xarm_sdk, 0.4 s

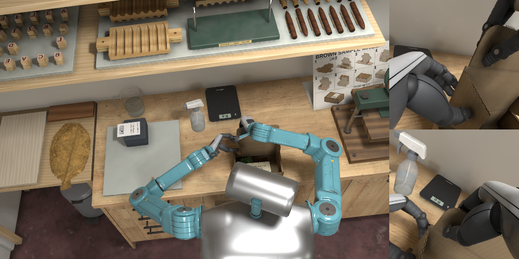R 492 7 227, 5 21 -98, 100 5 6, 0, tips 15 41 124, 19 53 125, 5 53 125. L 474 36 155, 4 -86 -50, -100 -4 0, 32, tips 14 -23 125, 21 -71 126, 4 -70 125. Base. Camera -391 107 1676, 53 6 -84, -1 -100 -8
right.set_servo_cartesian([491.7, 7.3, 227.0, 176.4, -12.2, 93.7])
right.set_gripper_position(0)
right.move_thumb(14.9, 40.8, 124.0)
right.move_index(19.2, 52.6, 125.1)
right.move_middle(4.6, 52.7, 124.8)
left.set_servo_cartesian([474.3, 35.9, 155.1, -179.6, -59.9, -87.8])
left.set_gripper_position(285)
left.move_thumb(14.3, -23.2, 124.9)
left.move_index(20.8, -70.7, 126.1)
left.move_middle(4.3, -70.2, 125.3)
base.move(0.0, 0.0, 0.0)

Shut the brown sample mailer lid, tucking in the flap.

right.set_servo_cartesian([491.9, 6.3, 220.1, 176.9, -11.9, 93.5])
right.move_thumb(18.4, 67.0, 111.5)
right.move_index(19.6, 34.9, 117.1)
right.move_middle(4.9, 43.1, 120.0)
left.set_servo_cartesian([480.0, 14.7, 155.4, -179.7, -60.0, -87.8])
left.set_gripper_position(179)
left.move_thumb(15.1, -31.5, 123.9)
left.move_index(20.8, -64.0, 124.8)
left.move_middle(4.2, -66.6, 124.8)
base.move(0.0, -0.1, 0.0)
